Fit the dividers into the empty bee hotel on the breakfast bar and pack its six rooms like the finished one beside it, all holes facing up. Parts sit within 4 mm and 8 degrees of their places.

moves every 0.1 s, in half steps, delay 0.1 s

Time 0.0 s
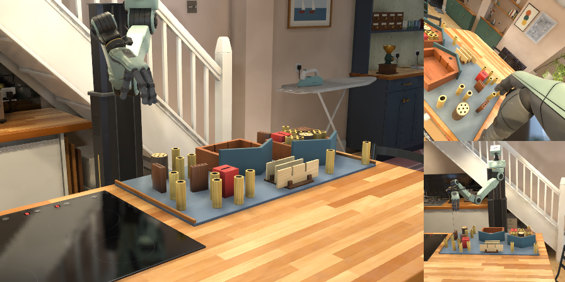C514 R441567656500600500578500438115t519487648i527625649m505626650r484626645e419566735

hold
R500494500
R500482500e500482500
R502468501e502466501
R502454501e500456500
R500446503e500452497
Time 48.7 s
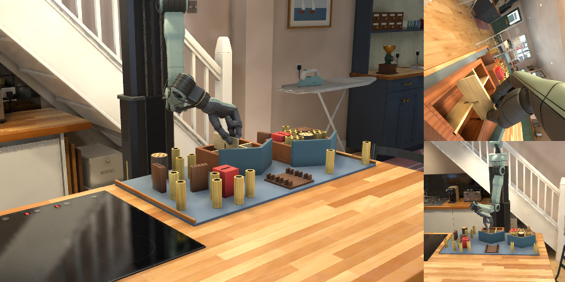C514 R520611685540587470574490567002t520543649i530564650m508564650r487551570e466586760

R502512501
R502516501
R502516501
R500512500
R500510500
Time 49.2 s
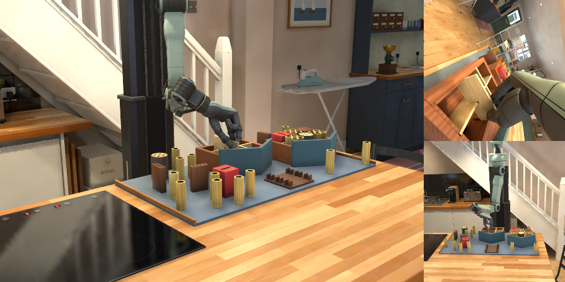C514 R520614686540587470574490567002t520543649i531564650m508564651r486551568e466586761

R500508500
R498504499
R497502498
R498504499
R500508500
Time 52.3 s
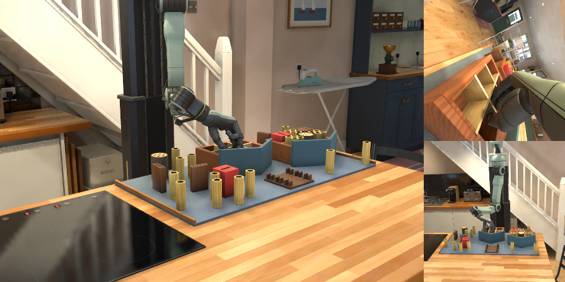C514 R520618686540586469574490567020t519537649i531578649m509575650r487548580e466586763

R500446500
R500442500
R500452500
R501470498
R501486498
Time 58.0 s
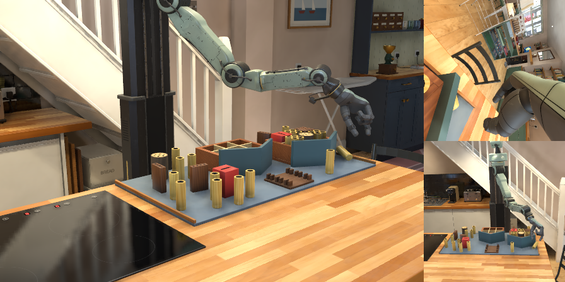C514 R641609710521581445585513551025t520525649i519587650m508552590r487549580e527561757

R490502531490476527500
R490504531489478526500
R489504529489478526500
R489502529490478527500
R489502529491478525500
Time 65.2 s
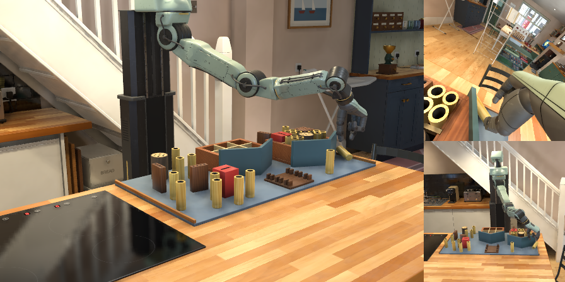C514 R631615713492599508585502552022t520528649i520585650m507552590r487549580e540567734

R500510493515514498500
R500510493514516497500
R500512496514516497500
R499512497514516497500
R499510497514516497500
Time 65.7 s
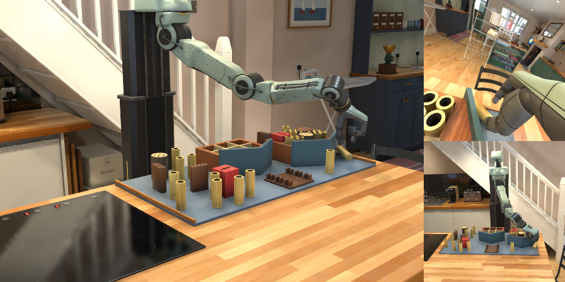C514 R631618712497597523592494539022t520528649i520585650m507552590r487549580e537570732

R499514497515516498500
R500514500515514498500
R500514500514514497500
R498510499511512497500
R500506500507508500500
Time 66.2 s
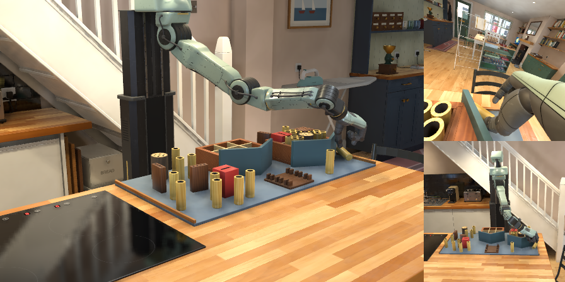C514 R631622712503593536596487524022t520528649i520585650m507552590r487549580e533575732

R500502500503504499500
hold
hold
hold
R501510503
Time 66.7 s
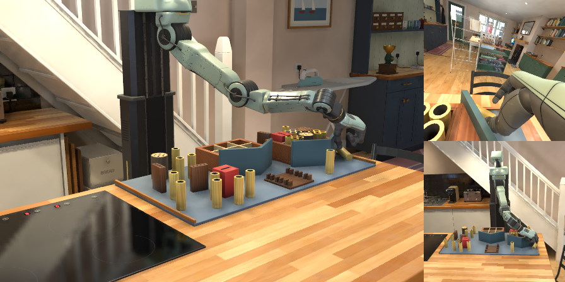C514 R631622712505592538597486521022t520528649i520585650m507552590r487549580e532576732

R501522506
R503528507
R503528507
R503524507
R501522506
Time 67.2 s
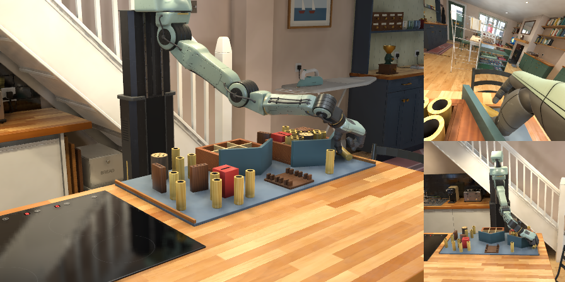C514 R632628714504592538597487521022t520528649i520585650m507552590r487549580e533577733

R502518504
R502518504
hold
R499504502
Rt500502500i500497500
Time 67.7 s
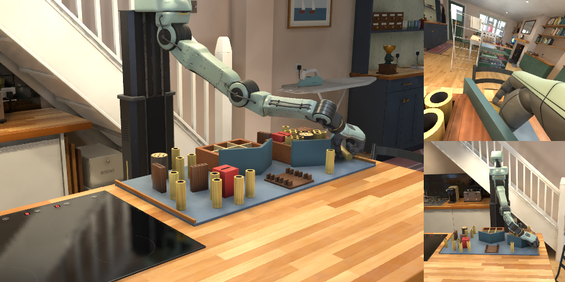C514 R632632715505592538597486521022t520528649i520585650m507552590r487549580e533577733

Rt500505500i501494500
R500502500502500501500t500505500
Rt500505500i501493500
R498502499500500500500t499505500i500493500
Rt499505500i500492500
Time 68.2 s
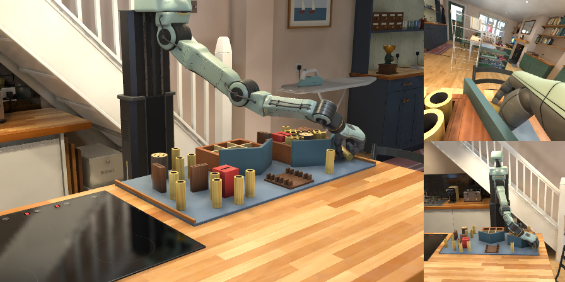C514 R632632715505592538597486521014t520533649i521580651m507552590r487549580e533576733

Rt500501499i500497499
Rt501505498i501493497m501500498r500500499
Rt501508498i501491497m501500496r500500496
hold
Rm500500496r500500496
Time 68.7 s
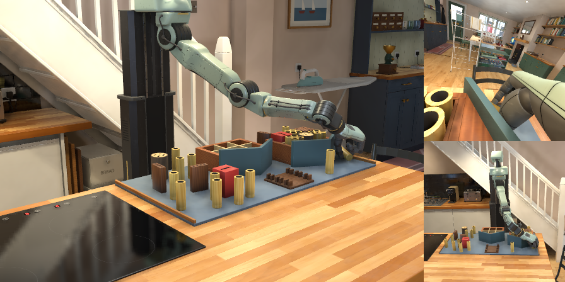C514 R632633714505592538597486521011t520534649i521577650m508552587r487549577e533577733

Rm500500496r500500497
Rm500500496r500500497
Rm500500496r500501497
R503494499
R504490498m500500496r500501497
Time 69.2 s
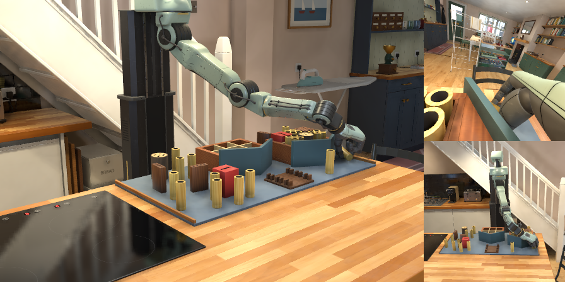C514 R632632714505592538597486521011t520534649i521577650m508552581r487549572e533576733

R503486495
R504486493m500501497r500501497
R504486493
R503490495
R501494498m500501499r500501499
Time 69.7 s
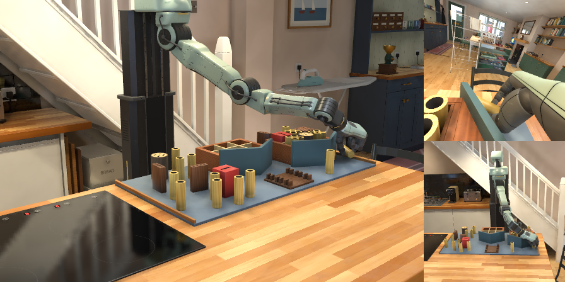C514 R633629713505592538597486521012t520535649i521577650m508553577r487551568e534573731

hold
hold
R500500500
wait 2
R500496500
R500488500e500486500
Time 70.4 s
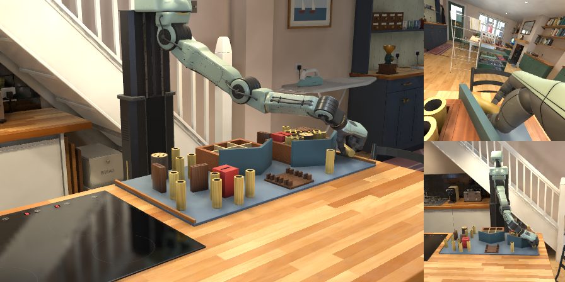C514 R634628713505592538597486521012t520535649i521577650m508554576r487552567e534573731

R500476500e501472498
R500462500e500462500
R500452500e500460500
R500446500e500460500
R500454500e500462500
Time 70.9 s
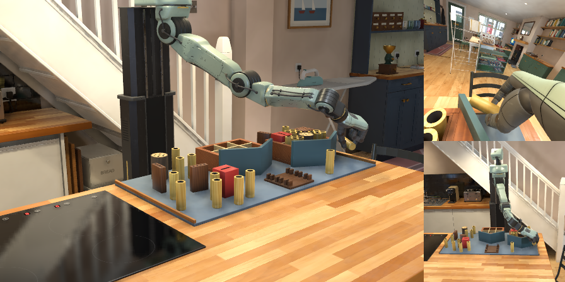C514 R634617713505592538597486521012t520535649i521577650m508554576r487552567e534564731

R500464500e500462500
R500464500e500462500
R500460500e500462500
R500462500e500462500
R498462499e500462500
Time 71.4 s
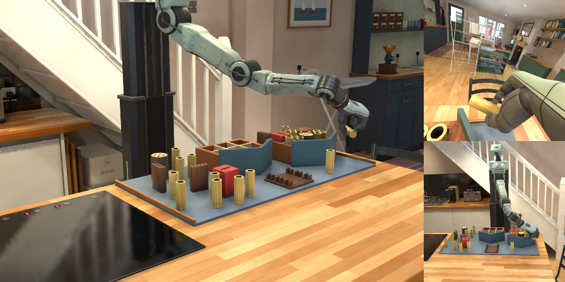C514 R634607713505592538597486521012t520535649i521577650m508554576r487552567e534553731

R500462500e500462500
R500464500e500462500
R499464502e500462500
R500462500e500460500
R500460500e500462500
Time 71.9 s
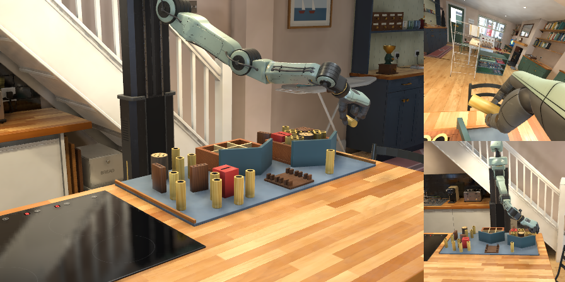C514 R634596713505592538597486521012t520535649i521577650m508554576r487552567e534542731

R500466500e500462500
R500478500e500462500
R500490500e500478500
hold
hold
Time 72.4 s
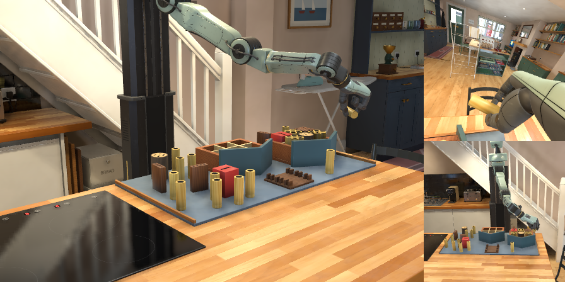C514 R634591713505592538597486521012t520535649i521577650m508554576r487552567e535535731

hold
hold
R490500494500504500500
R478500486500508500500t499508498
R461504476501514503500
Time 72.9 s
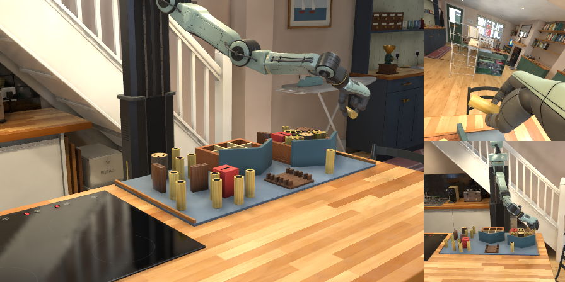C514 R632591711506592538597486518012t519535649i521577650m508554576r487552567e532540732

R450504467501518503500
R439506462501522503500
R430504457500526504500
R424506451500532504500
R421506449500534504500
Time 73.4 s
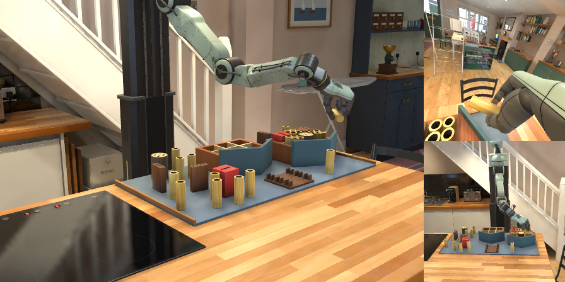C514 R615592700512593535599489494012t518535649i521577650m508554576r487552567e516558735

R418508450500536504500
R421506449499536506500t502507498
R424506451500536507500
R426506452501536506500
R426508452499536506500
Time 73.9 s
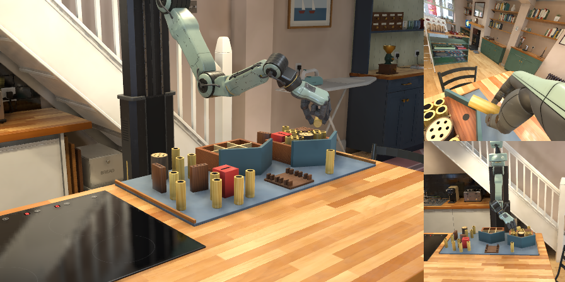C514 R593594686520593530592493460012t519535648i521577650m508554576r487552567e500570740

R427508450499538506500
R429506452499538506500
R428506453499536506500
R426506452499536506500
R426508452500536507500
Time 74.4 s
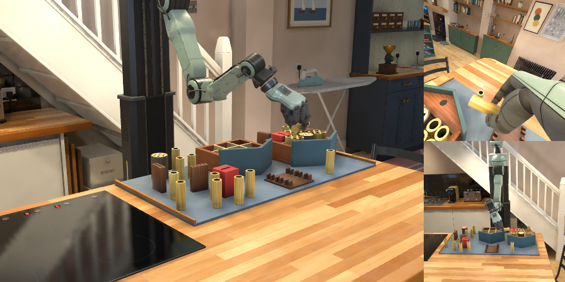C514 R573596672524595521572497431012t519535648i521577650m508554576r487552567e490576745

R426508452500538507500
R425508449499538506500
R424506448499536506500
R421506449499536506500
R419508445499536506500
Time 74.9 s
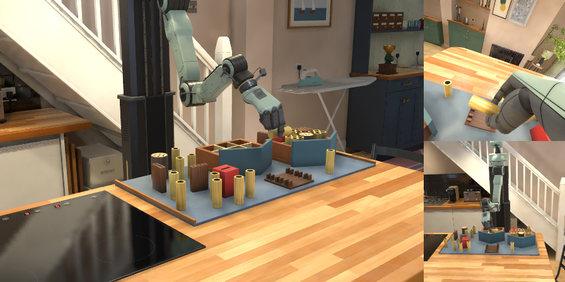C514 R551598658526596512543499410012t519535648i521577650m508554576r487552567e483579747

R417514444499536506500
R419520445499534506500
R427538450500528504500
R438558460500518504500
R458574472498508503500
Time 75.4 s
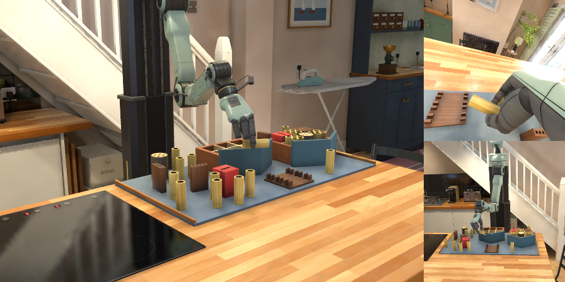C514 R530606644525597505517501401012t519535648i521577650m508554576r487552567e478580747

R477582484
R490584494
R498578499
R503560499500500500500
R503542499
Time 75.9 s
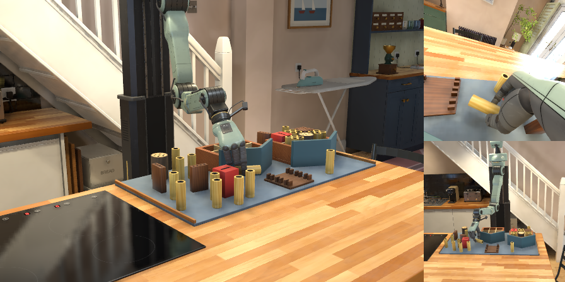C514 R527627642524597504515501401012t519535648i521577650m508554576r487552567e476581749

R502528501
R501520503
R501516503
R500514500t501505499i501495499
Rt500501500i500499500
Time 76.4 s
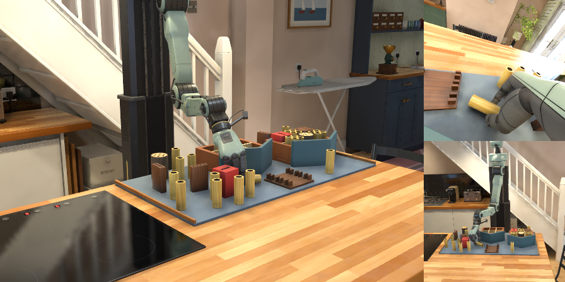C514 R527633642524597504515500401012t519535648i521577650m508554576r487552567e475582750

Rt500499500i500501500
hold
Rt500499500i500501500
Rt500499500
Rt500496500i499504500
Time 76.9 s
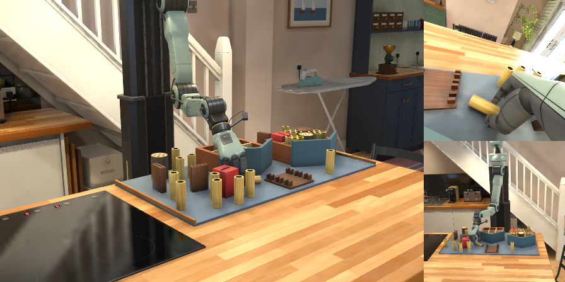C514 R527633642524597504515500401015t519533649i520579650m508554576r487552567e475582750

Rt500493500i499507500m500499505r500498504
Rt500493500i499508499m500498509r500499506
Rm500498509r500499506
Ri500502500m499500507r500497505
Rm499500505r500499506
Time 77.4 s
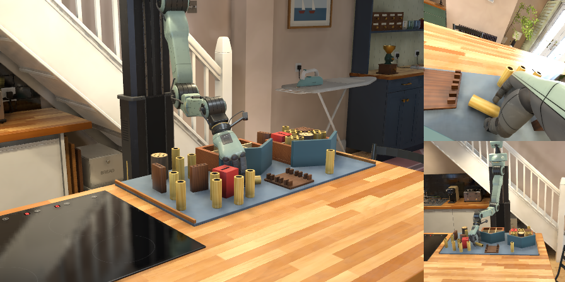C514 R527633642524597504515500401026t519525649i519588650m508552586r487549574e475582750

Rr500499505
Rm500500502
Rr500500502
hold
hold
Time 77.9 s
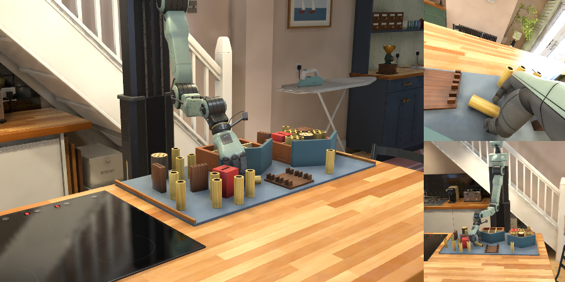C514 R527633642524597504515500401026t519525649i520588650m508552589r487548580e475582750

R500488500
R500478500499500502500
R502474501498500508500
R503476502498500515500
R504480500498500518500
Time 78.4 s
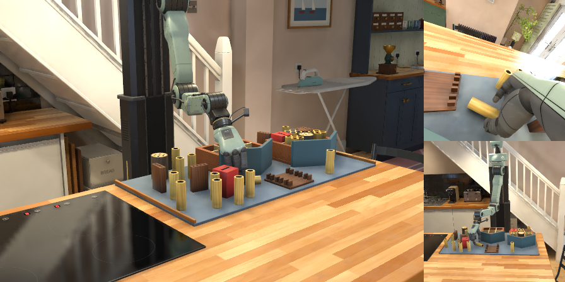C514 R527628642518598503515500401026t519525649i520588650m508552589r487548580e477581750

R506486499498500518500
R507490500497500517500
R508490502496500518500
R508492502497500520500
R511492502498500518500
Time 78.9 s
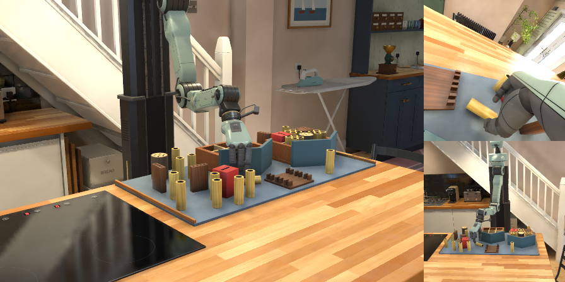C514 R528625642501600500515500401026t519525649i520588650m508552589r487548580e481580748

R512494500498498518500
R513496501498498518500
R512498503497500517500
R512498503496500518500
R515498502496500521500
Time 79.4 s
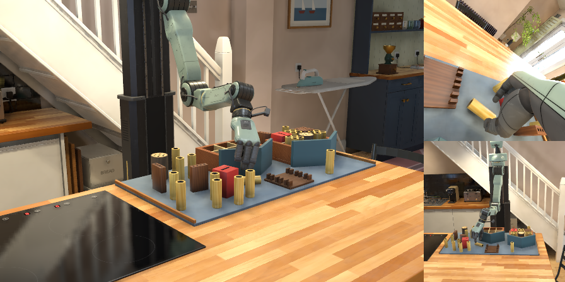C514 R530624642484599497516500401026t519525649i520588650m508552589r487548580e486578746

R518498502497500524500
R521500504496500530500
R524500503493500534500
R527502505494500536500
R527502505494498536500
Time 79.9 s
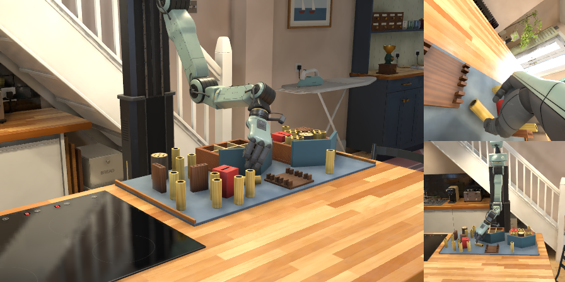C514 R535624643456590493516500401026t519525649i520588650m508552589r487548580e497573743

R526502504495500535500
R521502504497500528500
R515500502496500518500
R509500501498500511500
R503500502500500504500
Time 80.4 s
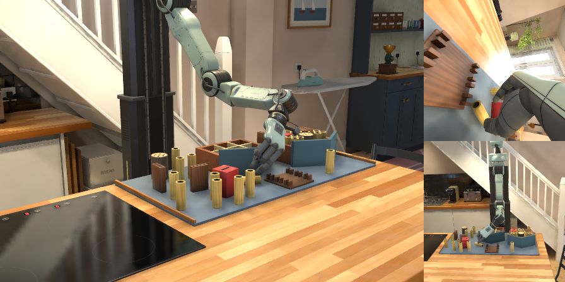C514 R539623644437577490516500401026t519525649i520588650m508552589r487548580e507567740

R502500501
hold
hold
R500506500500498500500t501501500i500497500
R500514500t501502500r500500499
R499522502500496500500t501506499i501493499m500500498r500500497
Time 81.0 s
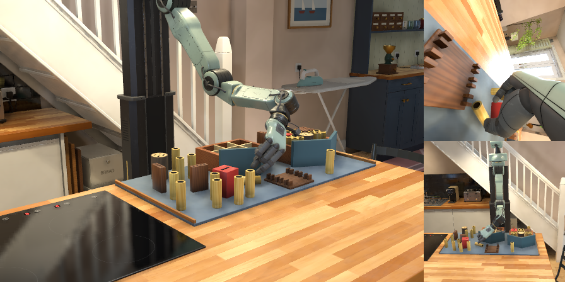C514 R540625644437577489517500401024t520526649i520586650m508552589r487548580e508567740

R502526501t500502500i500498500m500500501r500500499
R499530502t500502500i500496499m500501500
R500526500t499499500i499502500m500501502r500500502
R500522500t500499500
R500518500m500500501
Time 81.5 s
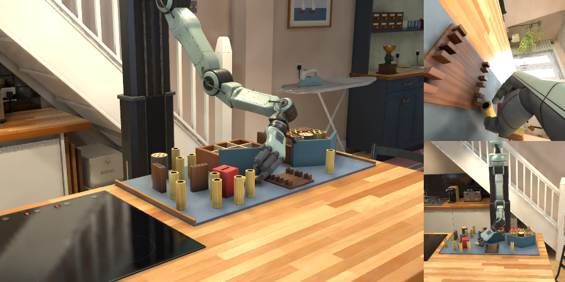C514 R540632644437577489518500402021t520528648i520584650m508553589r487548579e508566740

R500510500
hold
hold
Rt500503500i500497500
Rt500504500i501496500
Ri501496500
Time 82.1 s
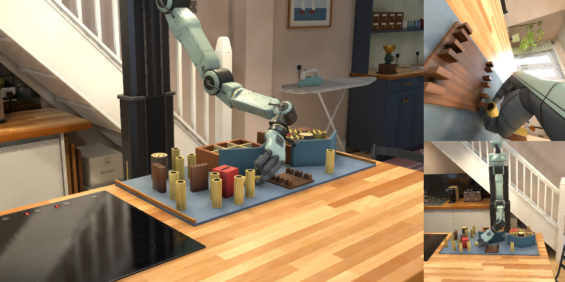C514 R540633644437577488518500402019t520530648i520583650m508553590r487548580e508566739

Rt500503500i501496500
Rt500503500i500496500
Ri500496500
Rt500503500i500496500
Rt500499500i499500500
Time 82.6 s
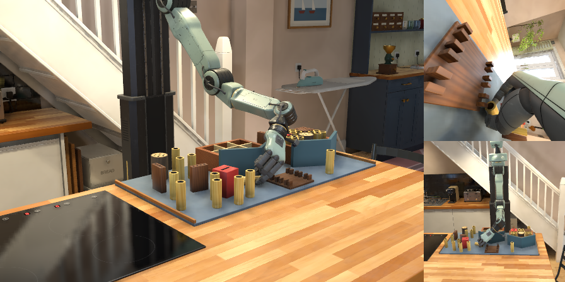C514 R540633644437577488518500402013t520533648i521578650m508553590r487548580e508566739

Rt500503499i500497499m500500499r500500499
Rt500507498i501493498m500499496r500500496
hold
Rm500500496r500500496
Rm500500496r500500497
